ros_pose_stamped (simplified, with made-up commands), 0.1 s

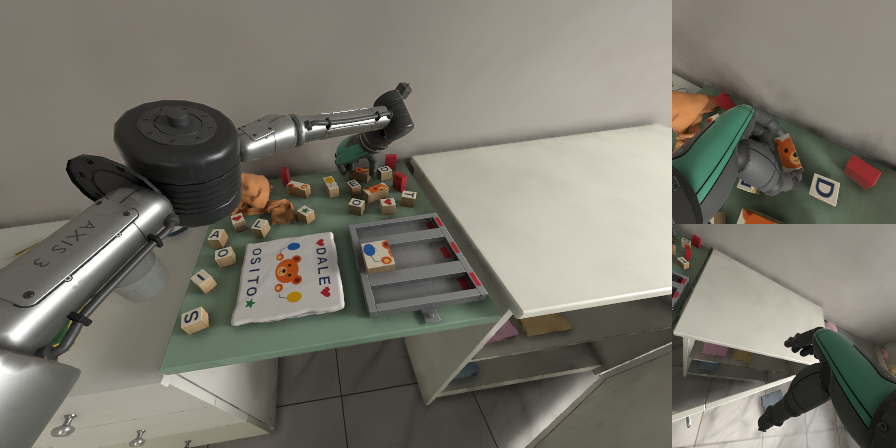R 353 -408 312, 0 0 -100, 100 0 0, 96, tips 15 -12 123, 21 106 124, 4 106 125, -13 107 122, -28 104 102. L 760 123 29, 33 -9 -94, -27 -96 0, 33, tips 15 -13 124, 15 -79 125, 7 -44 73, -10 -40 65, -21 -39 58. Base. Head 15 28. Camera 212 23 376, 68 22 -70, 24 -97 -7
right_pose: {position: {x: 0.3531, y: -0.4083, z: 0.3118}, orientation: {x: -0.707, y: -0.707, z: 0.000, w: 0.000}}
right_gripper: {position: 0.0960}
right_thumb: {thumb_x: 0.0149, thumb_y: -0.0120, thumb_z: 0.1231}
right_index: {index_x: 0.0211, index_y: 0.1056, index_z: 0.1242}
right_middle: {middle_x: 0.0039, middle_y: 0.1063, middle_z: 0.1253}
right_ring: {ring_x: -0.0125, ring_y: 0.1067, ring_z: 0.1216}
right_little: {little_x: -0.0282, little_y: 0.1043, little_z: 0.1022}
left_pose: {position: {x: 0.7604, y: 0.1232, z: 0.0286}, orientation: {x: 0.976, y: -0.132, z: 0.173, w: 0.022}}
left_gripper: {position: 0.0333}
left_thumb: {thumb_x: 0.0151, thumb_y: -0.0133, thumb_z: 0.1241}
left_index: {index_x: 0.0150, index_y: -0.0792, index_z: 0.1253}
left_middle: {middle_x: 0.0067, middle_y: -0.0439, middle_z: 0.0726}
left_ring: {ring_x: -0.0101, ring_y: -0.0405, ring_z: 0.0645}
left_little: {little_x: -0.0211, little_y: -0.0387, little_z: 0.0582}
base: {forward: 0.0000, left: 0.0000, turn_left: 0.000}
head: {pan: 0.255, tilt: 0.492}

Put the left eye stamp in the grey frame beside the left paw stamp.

right_pose: {position: {x: 0.3532, y: -0.4084, z: 0.3117}, orientation: {x: -0.707, y: -0.707, z: 0.000, w: 0.000}}
left_pose: {position: {x: 0.7500, y: 0.1185, z: 0.0445}, orientation: {x: 0.973, y: -0.149, z: 0.173, w: 0.028}}
left_gripper: {position: 0.0183}
left_thumb: {thumb_x: 0.0160, thumb_y: -0.0268, thumb_z: 0.1231}
left_index: {index_x: 0.0160, index_y: -0.0642, index_z: 0.1233}
left_middle: {middle_x: 0.0067, middle_y: -0.0439, middle_z: 0.0697}
left_ring: {ring_x: -0.0101, ring_y: -0.0404, ring_z: 0.0616}
left_little: {little_x: -0.0204, little_y: -0.0392, little_z: 0.0558}
base: {forward: 0.0000, left: -0.0001, turn_left: 0.000}
